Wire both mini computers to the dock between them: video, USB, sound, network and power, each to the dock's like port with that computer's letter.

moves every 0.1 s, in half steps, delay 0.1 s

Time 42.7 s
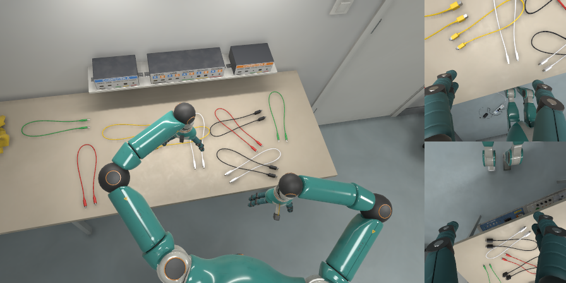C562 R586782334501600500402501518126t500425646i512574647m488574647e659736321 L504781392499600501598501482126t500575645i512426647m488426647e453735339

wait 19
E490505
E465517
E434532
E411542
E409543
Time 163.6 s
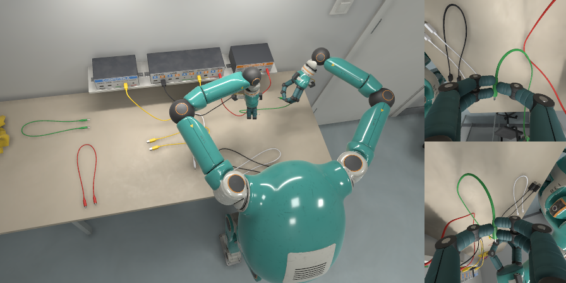C562 R612789457453579460521466408001t500489631i512507631m488509632e701749437 L576792439520597491503509600002t500510631i512492632m488491632e500748407

R465490499488552477500e486468499 L432486504494438499500
R468492497490552478500e484464499 L432488504492438498500
R467492499494552478500 L432488504493438496500
R467492499497552477500 L429488506493438496500
R467492499499552475500 L429488506493440496500
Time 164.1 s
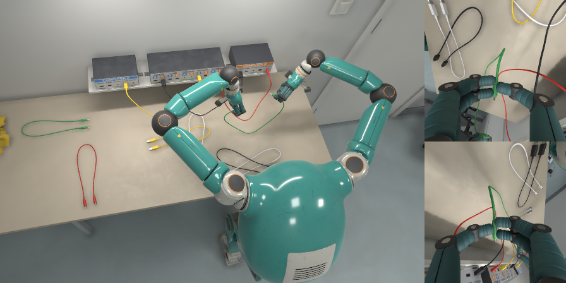C562 R603786457454586476469459414001t500489631i512507631m488509632e697741436 L557789441526597499448515584002t500510631i512492632m488491632e486745393

R467492499501552476500 L429486506493440494500
R469492500503552476500 L432486504493440494500
R469492500505552475500 L430486504493438494500
R467492499509552475500e436446495 L430488504493438494500
R465492499511550476500 L430488504493440492500
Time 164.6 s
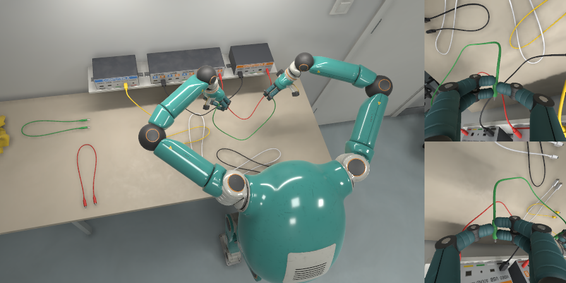C562 R594784458471596500421476444001t500489631i512507631m488509632e682726436 L536784442529595510409524534002t500510631i512492632m488491632e476744375

R467492503513548476500 L431486506495440493500
R469496510515544477500 L432488510495444493500
R472502529512534482500 L443496527495456493500e497494485
R476508548508522489500 L455502548497468495500
R481512563 L470508567498484498500
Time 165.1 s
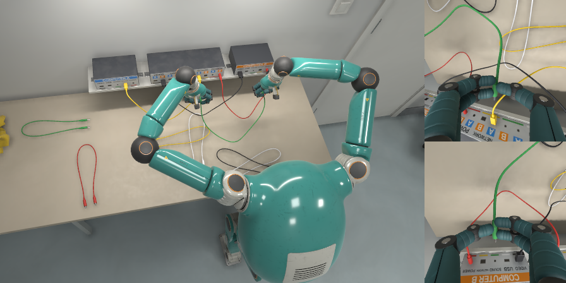C562 R586784462494598518403499477001t500489631i512507631m488509632e662719435 L518782447529594520406532486002t500510631i512492632m488491632e473743369

R485514570 L479514573
R491512555500500500500 L488514559
R493508535 L492508537
R497502516 L496504518
R499500504
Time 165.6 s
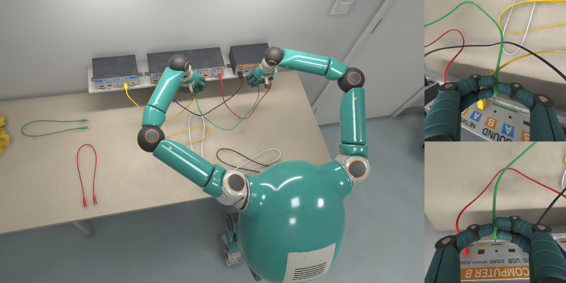C562 R583786476496598519402500479001t500489631i512507631m488509632e656724438 L514785462529594520407533482002t500510631i512492632m488491632e477745379

hold
hold
L500500500500498500500
R500500500
R499500506 L499498506
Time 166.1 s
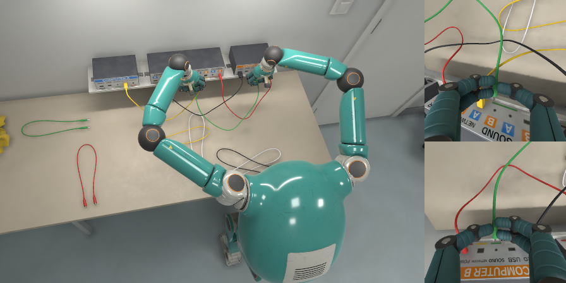C562 R583786477496598520402500479001t500489631i512507631m488509632e656724438 L514785462528594521407532481002t500510631i512492632m488491632e477745379

R498500512498500500500 L498498512502498500500
R496500520496500499500 L496500520
R495500525496500499500 L493502525502496500500
R495500523 L493502525
R496500520 L494500521502498500500
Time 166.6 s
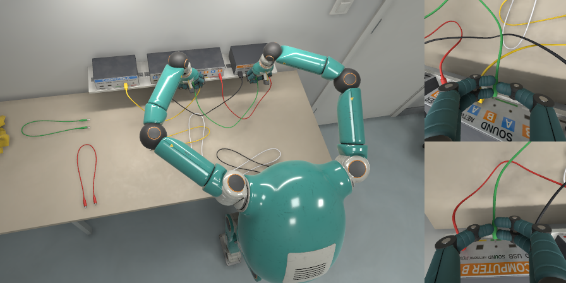C562 R582786480496598517402500479001t500489631i512507631m488509632e653726439 L513785466528593523408532480002t500510631i512492632m488491632e478745382

R496500518 L496500518
R497500516 L496500518
R498500512 L497500514
R498498512 L498500512
hold
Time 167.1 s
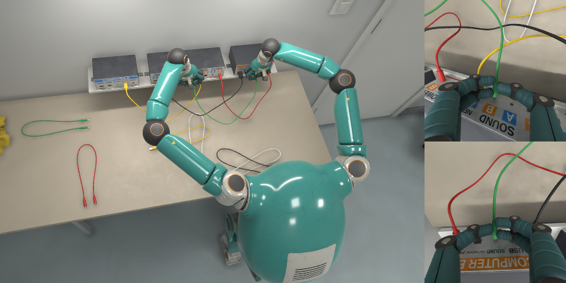C562 R581787484497598517402500479001t500489631i512507631m488509632e649729439 L512785471528593523408532479002t500510631i512492632m488491632e481746386

L498500508
hold
R499500504
hold
hold
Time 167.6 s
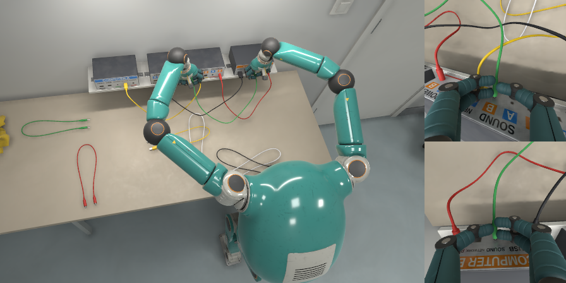C562 R581786485497598517402500479001t500489631i512507632m488509632e649729439 L512785471527593523408532479002t500510631i512493632m488491632e481746386

hold
hold
hold
hold
R498500510 L498500510
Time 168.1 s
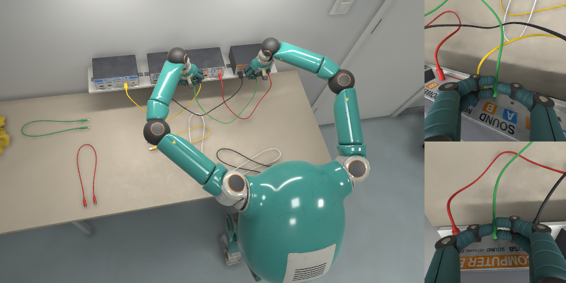C562 R581787485497598517402500479001t500489631i512507632m488509632e649729439 L512785471527593523408532479002t500510631i512493632m488491632e481746386

R497500516 L497500516
R496500522 L496500520
R495500523 L495500522
R496500520 L497500516
R498502512 L496500511
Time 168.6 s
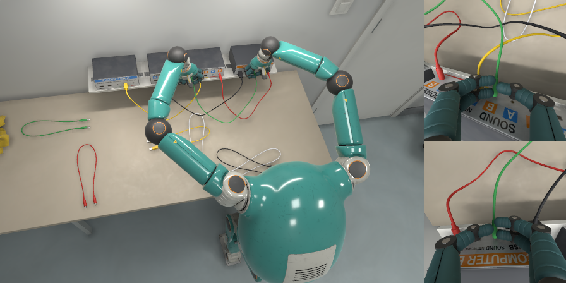C562 R580786486497599517402500479001t500489631i512506631m488508632e647730439 L512785472527593523408532479002t500510631i512493632m488491632e482746388

L499500504
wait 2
R499500504
L500500502
R500500502
R500500500 L500500500
hold
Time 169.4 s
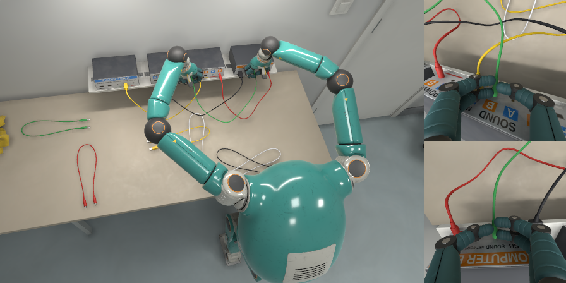C562 R580786487496598517402500479001t500489631i512506631m488508632e648729439 L511785473527593523408532479002t500510631i512493632m488491632e481746387

hold
Rt500524479i500481485m500478484 Lt500476479i500520485m500522484
Rt500513490i500492493m500489492 Lt500488489i500509492m500511492
Rt500498498i500506498m500504497 Lt500502497i500495497m500497497
Rt500492500i500511499m500509498 Lt500509500i500490499m500491499
Rt500491500i500512500m500510499 Lt500510501i500489500m500490499
Rt500494500i500508501m500507501 Lt500508500m500493500
Ri500503500 Lt500502499i500497500m500498500
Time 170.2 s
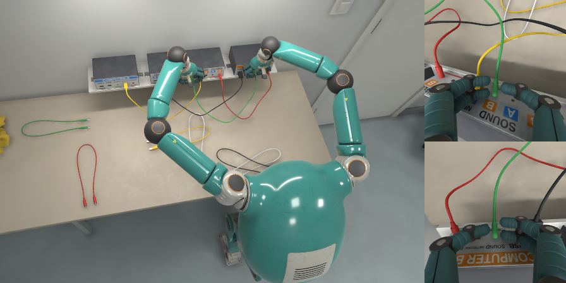C562 R580786487496598517402500479019t500481630i512518630m488517630e648729439 L512785473527593524408532479020t500519630i512482631m488482630e481746387

Rt500500499m500500501
Ri500499500
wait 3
R501500494 L501500496
R503500486 L502498488
R505496475 L503496474
R508494461 L507496458
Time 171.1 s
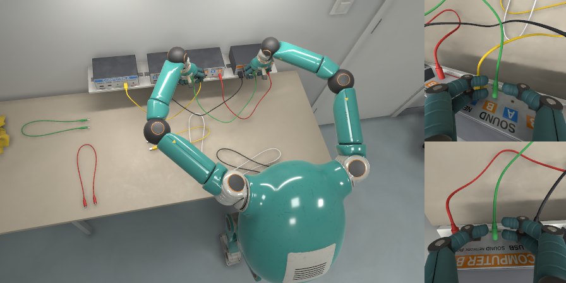C562 R581787485496598517402500479019t500481629i512517630m488517631e649729439 L512785472527593524408532479020t500519629i512482631m488482631e481746386

R511488445e529470490 L508490444
R514480431e534464485 L510478433
R514470423498498500500e535462481 L510470422500502500500
R514466415496494499500 L512466415500506500500
R505478419494484499500 L515476419500516498500
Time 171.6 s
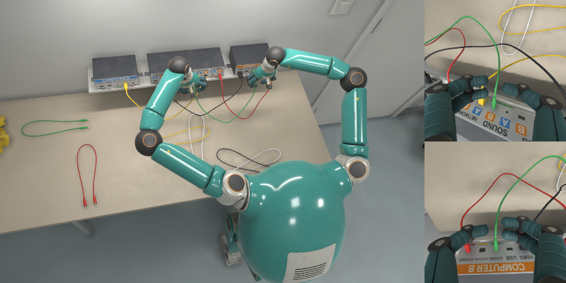C562 R584781467496598517402500478019t500481629i512517630m488517631e660718435 L514780453527593524407532480020t500519629i512482631m488482631e473743369

R492502429492470500500 L523498429503530496500
R482526441490456500500 L528520443505546495500
R478540446486444497500 L533534452507556495500
R479542445487440495500 L535538458509560494500
R484542439489438496500 L535540458511562494500e497502485
